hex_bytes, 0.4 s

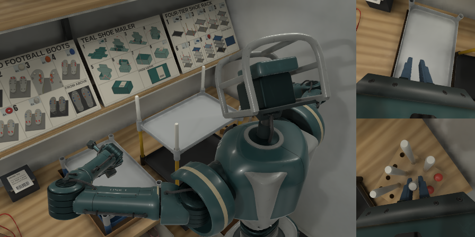R 384 1017 1420, -13 89 43, 95 -1 31, 15. L -298 919 883, -35 84 42, 77 0 64, 18. Base. Camera 1127, 0 60 80, 100 1 0

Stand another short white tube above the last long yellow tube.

85C80374B800800800FFF8058BC845800800800D55800800800
